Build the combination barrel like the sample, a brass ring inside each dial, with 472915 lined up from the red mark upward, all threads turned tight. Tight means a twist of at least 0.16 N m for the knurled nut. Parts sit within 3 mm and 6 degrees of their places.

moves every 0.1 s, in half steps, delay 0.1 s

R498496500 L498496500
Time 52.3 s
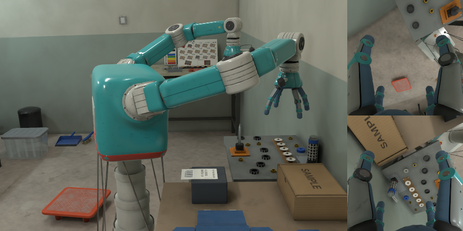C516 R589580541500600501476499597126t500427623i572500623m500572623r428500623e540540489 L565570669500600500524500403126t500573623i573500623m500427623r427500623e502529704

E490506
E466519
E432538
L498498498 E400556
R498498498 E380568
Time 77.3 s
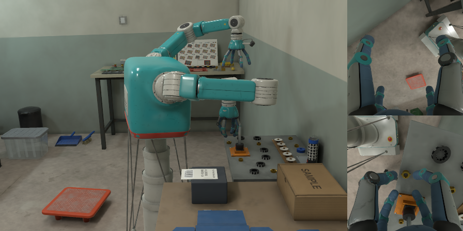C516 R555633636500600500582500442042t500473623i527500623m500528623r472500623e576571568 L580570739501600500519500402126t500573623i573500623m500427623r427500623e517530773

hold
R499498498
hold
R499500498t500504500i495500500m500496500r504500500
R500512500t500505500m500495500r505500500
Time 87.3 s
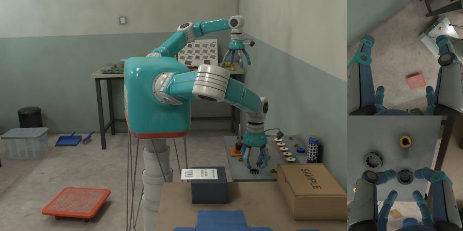C516 R568635560500600500427500432047t500470623i531500623m500530623r470500623e524550511 L580570739500600500519500402126t500573623i573500623m500427623r427500623e517530773

R500512500t500502500i498500500m500498500r502500500
R500526500t500505498i493500498m500493498r508500498
R500526500t500501500i499500500m500499500r502500500
R498518501t500504499i494500499m500494499r506500498
R498510501t500500501i499500500m500500501r501500500
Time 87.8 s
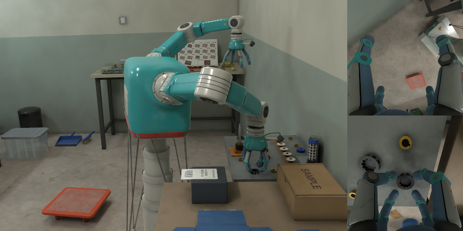C516 R568639560500600500427500432040t500473622i527500622m500526622r474500622e526552511 L580570739500600500519500402126t500573623i573500623m500427623r427500623e517530773

R497504499t500499501i501500501m500502501r498500501
Ri503500501
Rr497500501
R500498500
hold
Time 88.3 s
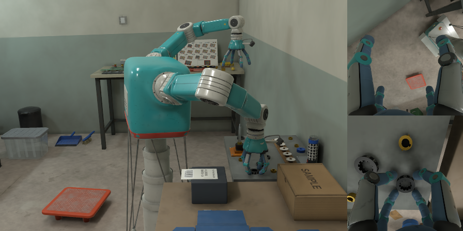C516 R568641560500600500427500432042t500472623i528500623m500528623r473500623e527553511 L580570739500600500519500402126t500573623i573500623m500427623r427500623e517530773

Rt500504500i496500500m500496500r504500500
Rt500505500r505500500
Rt500505500i496500500m500495500
Rt500505500i495500500m500495500r505500500
Rt500504500m500495500r504500500
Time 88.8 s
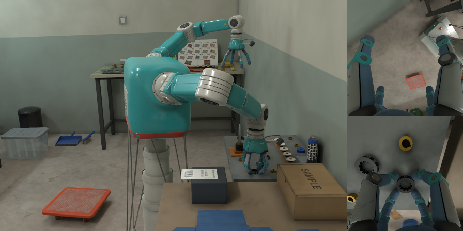C516 R568641560500600500427500432035t500476623i525500623m500525623r476500623e527553511 L580570739500600500519500402126t500573623i573500623m500427623r427500623e517530773

Rt500503499i497500499m500497499r503500499
Rt500506497i493500496m500492496r508500496
Rt500509495i488500494m500487494r513500494
R498496501i488500495
R498484501t500508497
R499468503500498500500i489500496
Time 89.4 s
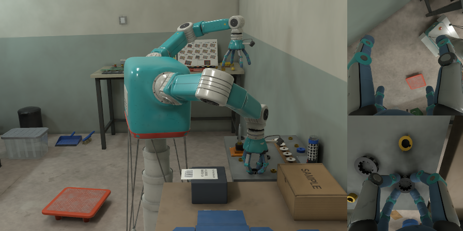C516 R568641560500600500427500432029t500479622i521500622m500522622r479500622e527553511 L580570739500600500519500402126t500573623i573500623m500427623r427500623e517530773

R498444512500496500500
R498422527500492500500
R495412552500484500500
R494410574501478502500
R493414587501476502500e555500523
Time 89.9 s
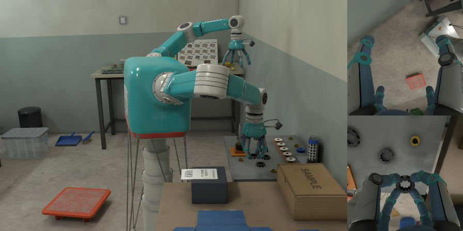C516 R568626566500600500432500427029t500479623i521500622m500522622r479500622e525549512 L580570739501600500519500402126t500573623i573500623m500427623r427500623e517530773

R491422594500474500500e572502533
R490432603500470500500e587502542
R489442606500470500500
R491462610500472500500
R489486606500474500500
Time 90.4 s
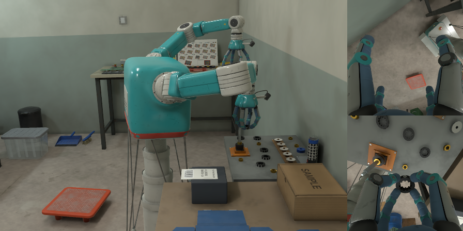C516 R565606591500600500453500412029t500479623i521500622m500522622r479500622e545549522 L580570739501600500519500402126t500573623i573500623m500427623r427500623e517530773

R491514579500480500500
R494536548502484499500
R496550521503488501500
R498556505500490500500
R499558498500490500500
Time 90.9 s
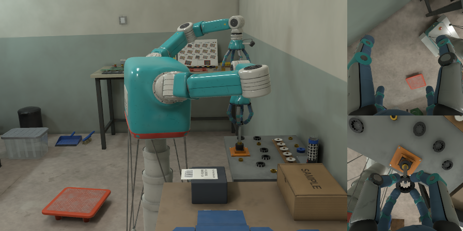C516 R563612609500600500469500405029t500479623i521500622m500522622r479500622e562556537 L580570739501600500519500402126t500573623i573500623m500427623r427500623e517530773

R497556499502492499500
R497550499500496500500
R498542501500498500500e504522505
R498530501e502510499
R497518499e500508500
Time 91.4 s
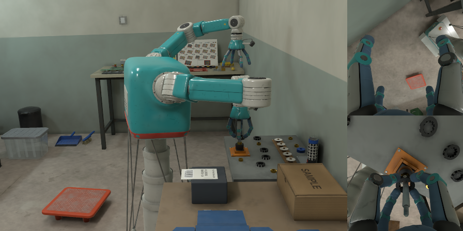C516 R563626609499600500474500403029t500479623i521500622m500522622r479500622e563564538 L580570739500600500519500402126t500573623i573500623m500427623r427500623e517530773

hold
hold
hold
R500498500
R499500498
R499502498
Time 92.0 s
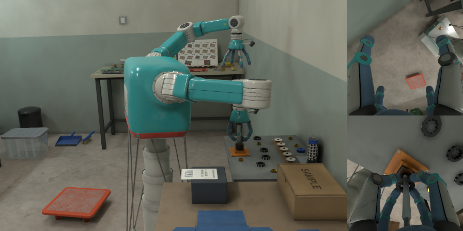C516 R563629609500600500475500403029t500479623i521500622m500522622r479500622e563565538 L580570739500600500519500402126t500573623i573500623m500427623r427500623e517530773

R499504498
R499504498
R498504501
R498504501
R498504501
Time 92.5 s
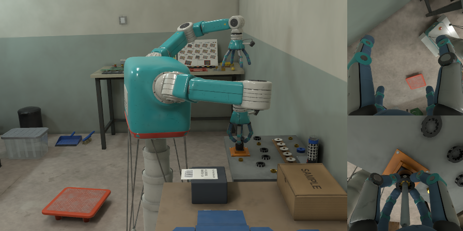C516 R563630609500600500475500403029t500479623i521500622m500522622r479500622e563566538 L580570739500600500519500402126t500573623i573500623m500427623r427500623e517530773

R499502498
hold
hold
hold
R498498501t500504499i495500499m500494498r506500498
Rt500501500i499500500m500499500r501500500
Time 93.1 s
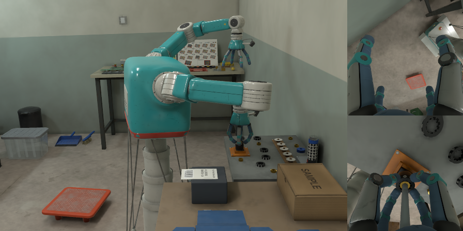C516 R563631609500600500474500403029t500479623i521500622m500522622r479500622e563567538 L580570739500600500519500402126t500573623i573500623m500427623r427500623e517530773

Rt500499500i501500500m500502500r498500500
R498494501t500497500i502500500m500503500r497500500
R498478501t500496500i504500500m500504500r496500500
R500458500t500493500i507500500m500506500r494500500
R499424498499498498500t500494500r494500500
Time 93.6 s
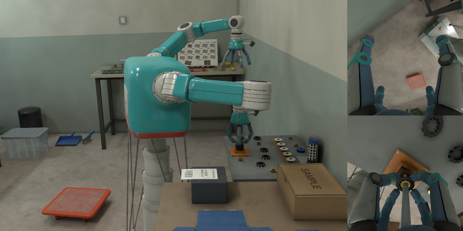C516 R563630609500600500475500403035t500476623i524500623m500525623r476500623e563566538 L580570739500600500519500402126t500573623i573500623m500427623r427500623e517530773

R502400499499496498500m500504500
R513404499500488500500t500498500
R530426499501478502500
R565466495500464500500r499500500
R596504491500454500500
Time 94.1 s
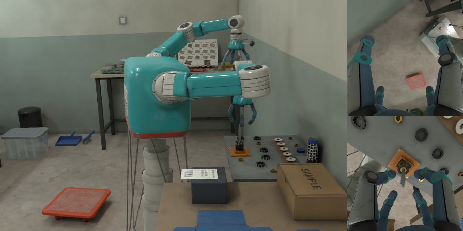C516 R566609609500600500483500401047t500470623i530500623m500530623r470500623e561555537 L580570739501600500519500402126t500573623i573500623m500427623r427500623e517530773

R613530490498446501500
R617538491500442500500i501500500e521526524
R613548490500440500500
R604558490499444498500
R579572493499454498500
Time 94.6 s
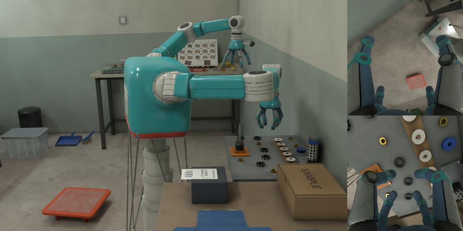C516 R592614608499600500526500403047t500470623i530500623m500530623r469500623e566561542 L580570739500600500519500402126t500573623i573500623m500427623r427500623e517530773

R552574496501464497500
R525560498501480497500
R508538499
R500516500500498500500
hold
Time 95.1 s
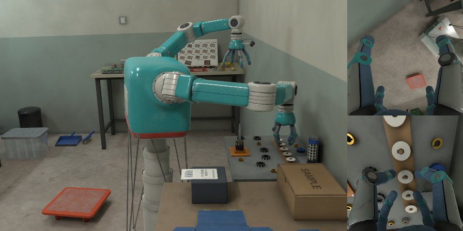C516 R608633607500600500555500416047t500470623i531500623m500530623r469500623e569570547 L580570739501600500519500402126t500573623i573500623m500427623r427500623e517530773

hold
R497512499
R499524498
R499526498
R497518499
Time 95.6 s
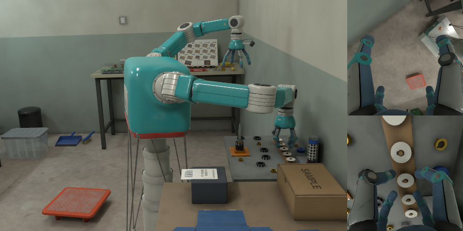C516 R608636607500600500555500417047t500470623i531500623m500530623r469500623e569572547 L580570739500600500519500402126t500573623i573500623m500427623r427500623e517530773

R497510499
R498504501
R498500501
hold
hold
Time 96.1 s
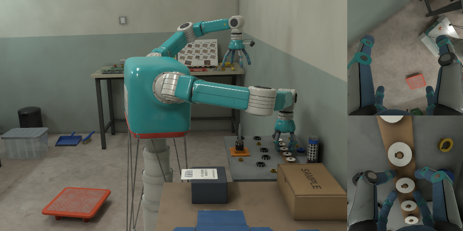C516 R608639607500600500555500417047t500470623i531500623m500530623r469500623e569574547 L580570739500600500519500402126t500573623i573500623m500427623r427500623e517530773

hold
Rt500505500i492500500m500492500r508500500
Ri489500500m500490500r510500500
Rt500505500m500495500r505500500
Rt500505500i495500500m500495500r505500500
Rt500505500
Rt500503499i496500498m500495498r505500498
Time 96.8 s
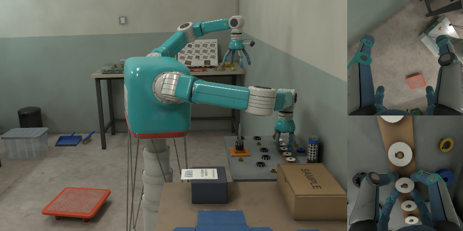C516 R608639607500600500555500417034t500476623i522500623m500523623r476500623e569574547 L580570739500600500519500402126t500573623i573500623m500427623r427500623e517530773

Ri494500498m500495498r506500498
Rr505500498
R497490499i495500498
R497478499t500502499
R492456501499502498500
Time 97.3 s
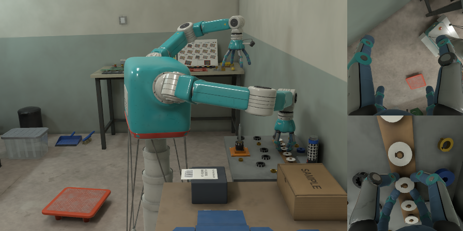C516 R608639607500600500555500417031t500477623i521500623m500522623r478500623e569574547 L580570739500600500519500402126t500573623i573500623m500427623r427500623e517530773

R481430501
R458412504500502500500
R433408506500504500500
R414414507500506500500
R403420507501506502500
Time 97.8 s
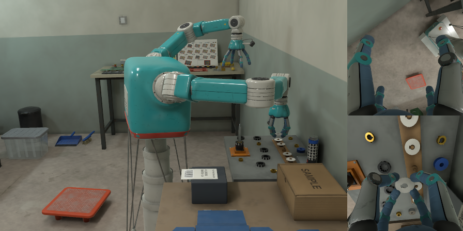C516 R600621607501600500553499415031t500477623i521500623m500521623r478500623e566565543 L580570739500600500519500402126t500573623i573500623m500427623r427500623e517530773

R393434509501506502500e479458474
R387450510e482464482
R392468510500504500500e487474490
R408490507e493488494
R435502505501502502500
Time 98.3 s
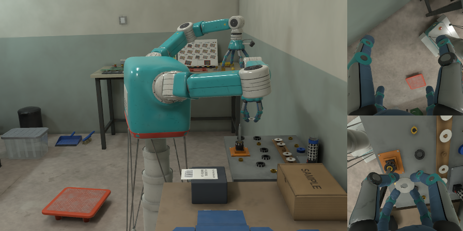C516 R572607609501600500550499413031t500477623i521500623m500521623r478500623e562555537 L580570739500600500519500402126t500573623i573500623m500427623r427500623e517530773

R462508503
R483506501
hold
R498500501
hold
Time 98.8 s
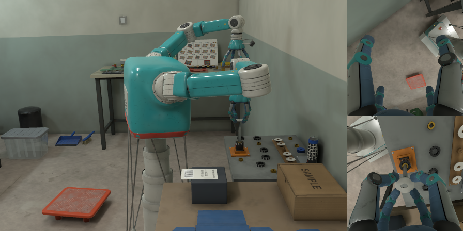C516 R563608609500600500549500413031t500477623i521500623m500521623r478500623e561555537 L580570739500600500519500402126t500573623i573500623m500427623r427500623e517530773

hold
R500502500500498500500
R499508498500496500500
R499516498
R499520498499498498500
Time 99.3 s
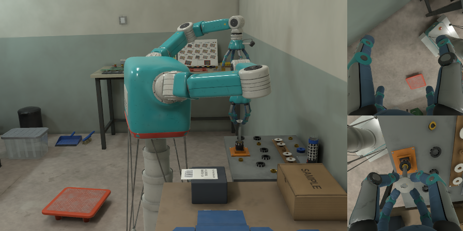C516 R563610609500600500550500414031t500477623i521500623m500521623r478500623e561555537 L580570739500600500519500402126t500573623i573500623m500427623r427500623e517530773

R498520501
R498520501
R498518501
R497516499
R497514499i496499498r505499498
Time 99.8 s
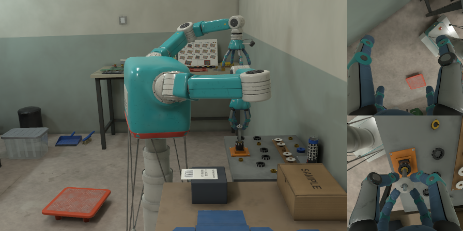C516 R563615609501600500551499414031t500477623i521500623m500522623r478500623e562559537 L580570739500600500519500402126t500573623i573500623m500427623r427500623e517530773

R498516501i496499498r505499498
R498526501i496499498r505499498
R500540500i496499498r504499498
R499546498i496499499r504499498
R497546499i496499499r505499498
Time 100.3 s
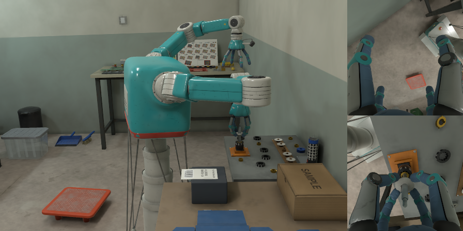C516 R563624609500600500551499414031t500477623i521500622m500521623r478500623e563563537 L580570739501600500519500402126t500573623i573500623m500427623r427500623e517530773

R498534501i496499499r505499498
R498522501i495499499r504499499
Ri495499499r504499499
R498502501i496499499r504499499
Ri496499498r505499498
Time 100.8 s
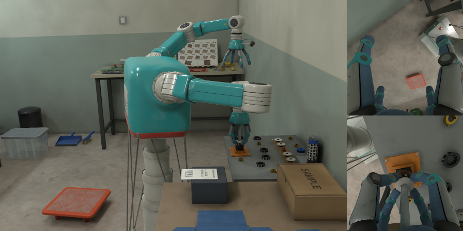C516 R563631609501600500551499414031t500477623i521500623m500522623r477500623e563568538 L580570739500600500519500402126t500573623i573500623m500427623r427500623e517530773

Ri496499498r505499498
Ri497499499m500497499r504499499
Rt500501500i499500500m500499500r501500500
Rt500499500i501500500m500501500r499500500
Rt500498500i502500500m500502500r498500500
R499494498t500496500i503500500m500503500r496500500
R499480498t500497500i503500500m500503500
R500460500i504500500m500503500
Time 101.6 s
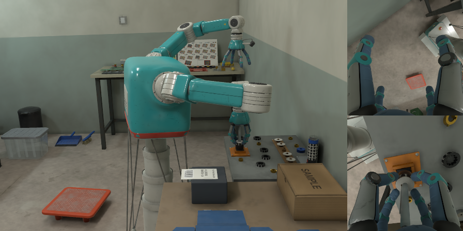C516 R563630609500600500551500414036t500475623i524500623m500524623r475500623e563568538 L580570739500600500519500402126t500573623i573500623m500427623r427500623e517530773

R498428501t500499500m500503500e497452497 Le500502500
R499404498r499500500
R504404488500502500500t500499500
R510426472501504502500
R521464442501508502500
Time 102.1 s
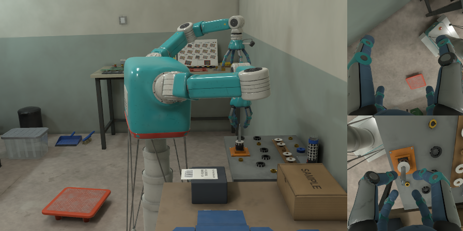C516 R564610608501600500550500413041t500473623i527500623m500527623r473500623e561557536 L580570739500600500519500402126t500573623i573500623m500427623r427500623e517530773

R534500415500510500500
R541522399500510500500
R541530395500512500500
R543534394500512500500
R543536394500512500500
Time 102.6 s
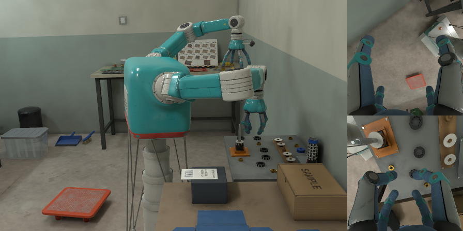C516 R574613584500600501541501409042t500473623i527500623m500528623r473500623e544554520 L580570739500600500519500402126t500573623i573500623m500427623r427500623e517530773

R540544397499512498500
R537556405499510498500
R527568428498508501500
R520570453498506501500e504514498
R508556477499504498500
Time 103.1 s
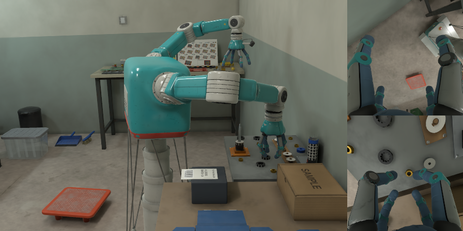C516 R584628561499600500533500406042t500473623i527500623m500528623r473500623e533554514 L580570739501600500519500402126t500573623i573500623m500427623r427500623e517530773

R503534492
R497516499
hold
hold
hold
R498510501t500503500i497500500m500496500r504500500
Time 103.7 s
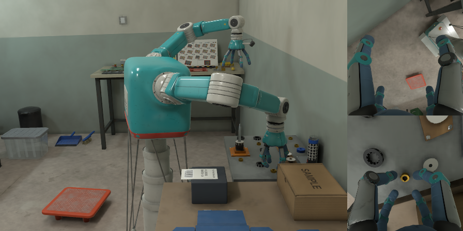C516 R585635559500600500532500405042t500473623i527500623m500528623r473500623e534556514 L580570739500600500519500402126t500573623i573500623m500427623r427500623e517530773

R499524503t500504500i496500500m500495500
R499526503i496500500m500495500r505500500
R498518501t500504500i496500500m500495500r505500500
R497510499t500504500i496500500m500496500r504500500
Rt500501500i497500499m500497499r503500499
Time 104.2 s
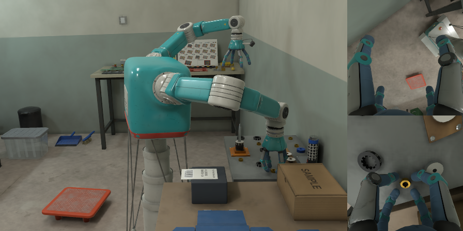C516 R585640559500600500532500405032t500477623i523500623m500522623r477500623e536559514 L580570739500600500519500402126t500573623i573500623m500427623r427500623e517530773

R500500500t500503499i494500498m500494498r506500498
Rt500501499i498500499m500497499r502500499
Rt500503499i496500499m500495499r504500499
Rm500497499
Rt500500501i500500501m500500501r500500501
Rt500502502i499500502m500498502r501500502
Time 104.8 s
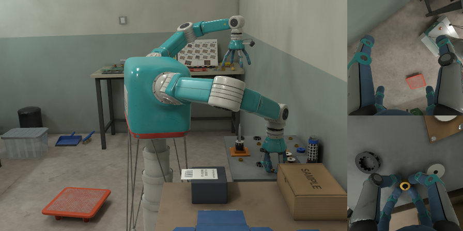C516 R586641559501600500532500405021t500481622i517500621m500516622r484500621e536559514 L580570739500600500519500402126t500573623i573500623m500427623r427500623e517530773

Rt500502501r502500501
Rt500504501i497500501m500497501r504500501
Rt500502500i499500500m500498500r501500500
Rt500505498i494500497m500493496r506500497
Rt500508496i489500494m500487493r511500494
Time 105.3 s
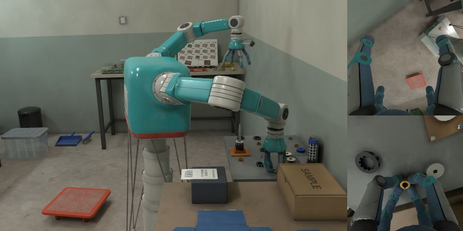C516 R586641559501600500532500405017t500484623i516500623m500514624r485500623e536559514 L580570739500600500519500402126t500573623i573500623m500427623r427500623e517530773

Rt500509495i487500493m500486492r513500493
R497496499i488500494m500487494r512500494
R497486499t500508496
R498470501i489500495
R495446513500510500500
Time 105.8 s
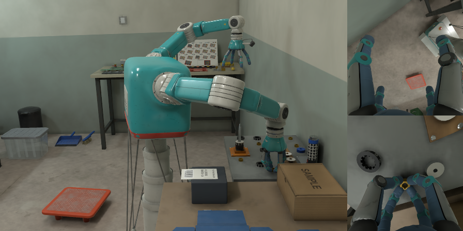C516 R585640559500600500532500405013t500486622i514500622m500512623r487500622e536559514 L580570739500600500519500402126t500573623i573500623m500427623r427500623e517530773

R489426526500522500500
R478418548500540500500
R470420569500554500500
R465426583500562500500
R461432589500568500500
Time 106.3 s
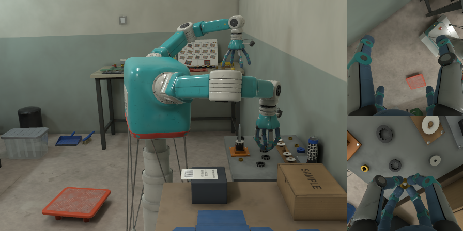C516 R580621571501600500500500400013t500486622i514500622m500512623r487500622e535553515 L580570739500600500519500402126t500573623i573500623m500427623r427500623e517530773

R458438593501572502500
R459446595500572500500e560492540
R459456599500568500500
R457468600500560500500
R462486587500548500500
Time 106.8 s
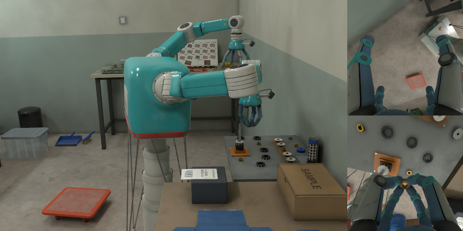C516 R569607596500600500442500419013t500486622i514500622m500512623r487500622e549552524 L580570739501600500519500402126t500573623i573500623m500427623r427500623e517530773

R470500569500534500500
R481506543
R489508522
hold
hold
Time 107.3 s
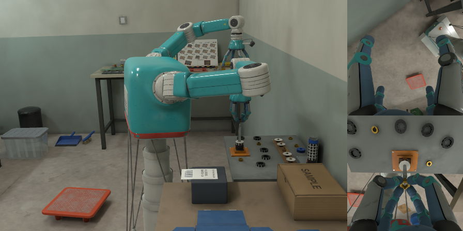C516 R563608609500600500427500432013t500486622i514500622m500512623r487500622e561554537 L580570739500600500519500402126t500573623i573500623m500427623r427500623e517530773

R497498499
hold
R498498501500502500500
R498504501
R497510499500504500500
R497516497
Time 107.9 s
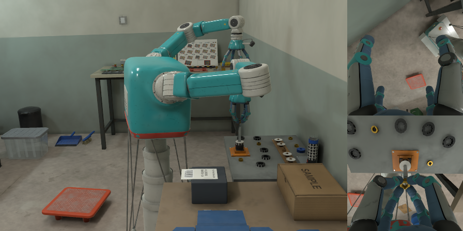C516 R562609609500600500426500433013t500486622i514500622m500512623r487500622e561554537 L580570739500600500519500402126t500573623i573500623m500427623r427500623e517530773

R499520498
R497520499
R498516501
R498514501
R497518499
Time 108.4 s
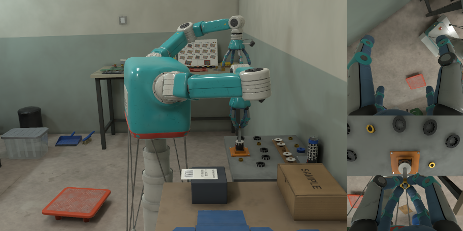C516 R562614609500600500425500434013t500486622i514500622m500512623r487500622e562557537 L580570739500600500519500402126t500573623i573500623m500427623r427500623e517530773

R497528499
R498538501e504516498
R498546501
R498546501
R497536499
